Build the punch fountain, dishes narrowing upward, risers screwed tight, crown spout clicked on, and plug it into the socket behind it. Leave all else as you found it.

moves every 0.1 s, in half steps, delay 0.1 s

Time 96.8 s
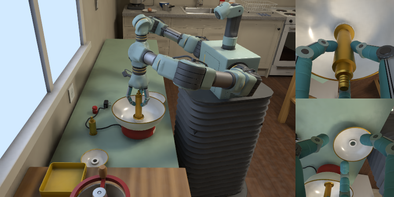C530 R489632573501600500597500475059t500462646i532519646m467519646e505589639 L490643491500600501524499597025t500519646i518488646m482490645e535581436

L500506500500546502500
L498504500500540500500
L500504498500532500500
L500504498498526500500t500471483i470527472m538515473
L502504499500524502500
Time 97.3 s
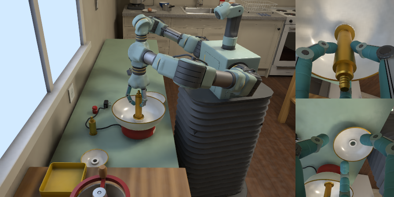C530 R489632573501600500597499475059t500462646i532519646m467519646e505589639 L490643492500600501550499587025t500519646i514486645m479493645e535580437

L502504499500518502500i472528473m541512473
L502504499500514502500
L502504499500512500500i473530473m542511472
L502504499500510500500
L502504499500510500500
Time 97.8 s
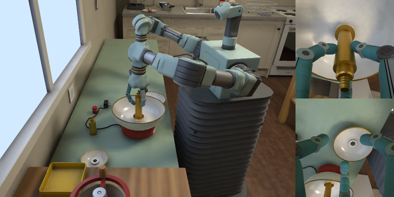C530 R489632573501600500597499475059t500462646i532519646m467519646e505589639 L490643492500600501558500582025t500519646i513486645m478494645e535580437

L502498499500500500500t499471483i474531473m543510472
hold
Lt499471483i475532472m543509472
hold
Lt499471483i475533472m543508471
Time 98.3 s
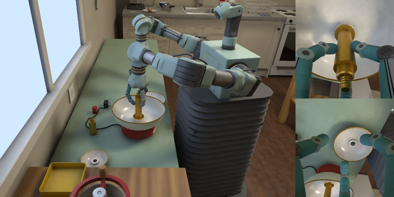C530 R489632573501600500597499475059t500462646i532519646m467519646e505589639 L490643492500600501558499582025t500519646i514486645m478493646e535580437

Lt499473485i474529473m541511473
Lt500487495i486514491m519507492
Lt500501500i500500501m500501500
Lt500502500i502499500m499499500
Lt500503500i503499500m499498500
Lt500503499i504499499m498497499
Lt500505500i506500500m498495500
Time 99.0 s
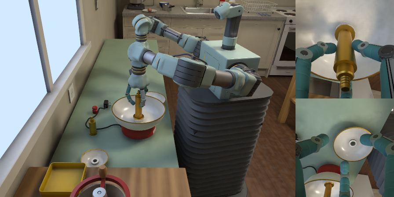C530 R489632573501600500597499475059t500462646i532519646m467519646e505589639 L490643492500600501559500581032t500523646i516484645m476492646e535580437

Li507501501m499495500
Lm500496501
Li504501501m501498501
hold
Lm501499500
Lt500501500
hold
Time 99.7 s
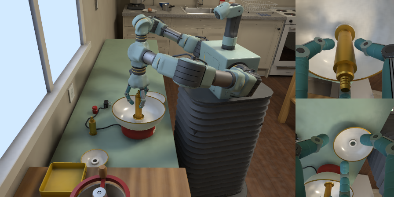C530 R489632573501600500597499475059t500462646i532519646m467519646e505589639 L490643492500600501559500581039t500528646i524486646m476486647e535580437

hold
R498480518500508500500 L502466499t500504500i504498500m496498500
R494460540500518500500 L502434499
R487434567500530502500 L504394499m497498500
R485420583500538502500 L507378504500498500500
R484424579500536502500 L520394519i501500500
